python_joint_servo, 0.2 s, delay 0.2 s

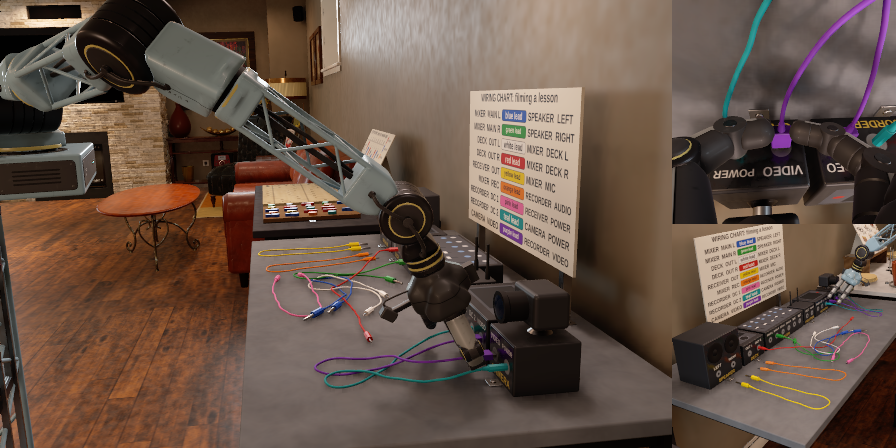R joints 66 78 44 73 -51 28 -94, 773 -537 42, 43 0 -90, 19 98 9, 13, tips 0 -21 158, 30 126 155, 0 15 162, -30 125 156. Torso joints 642. Camera 285 -1398 469, 29 94 -20, 95 -30 -3
arm.servo_j([1.159, 1.364, 0.776, 1.270, -0.886, 0.488, -1.640])
arm.gripper.move(0.013)
arm.move_thumb(0.000, -0.021, 0.158)
arm.move_index(0.030, 0.126, 0.155)
arm.move_middle(0.000, 0.015, 0.162)
arm.move_ring(-0.030, 0.125, 0.156)
torso.move(0.642)

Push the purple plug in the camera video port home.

arm.servo_j([1.154, 1.367, 0.777, 1.262, -0.885, 0.489, -1.642])
arm.gripper.move(0.000)
arm.move_thumb(0.000, -0.010, 0.151)
arm.move_index(0.030, 0.126, 0.156)
arm.move_middle(0.000, 0.000, 0.153)
arm.move_ring(-0.030, 0.125, 0.157)
